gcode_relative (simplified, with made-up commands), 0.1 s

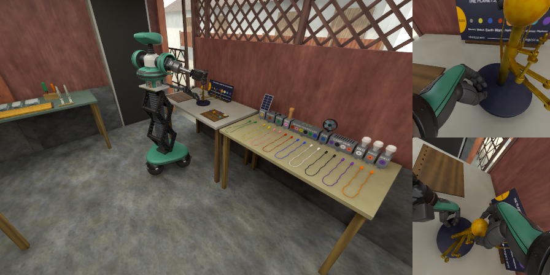R 477 -255 1011, -1 0 -100, 70 71 -1, 25, tips 10 20 124, 16 76 126, 7 44 64, -10 41 57, -22 41 52. L 453 -198 841, 13 -52 -85, -97 -26 0, 6, tips 15 -36 124, 24 -57 125, 6 -58 126, -10 -41 66, -22 -39 60. Base. Camera -1255 -1616 1659, 68 51 -53, 60 -80 -1

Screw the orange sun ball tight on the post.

T1 G91 G1 X0.5 Y0.4 Z0.0 A0.0 B0.0 C-4.3 S10.5
T1 M100 (thumb) 1.5 -0.1 -0.2
T1 M100 (ring) 0.1 1.0 -0.8
T1 M100 (little) -0.4 1.2 -1.1
T2 G91 G1 X0.0 Y0.0 Z0.0 A0.0 B0.0 C0.0 S14.1
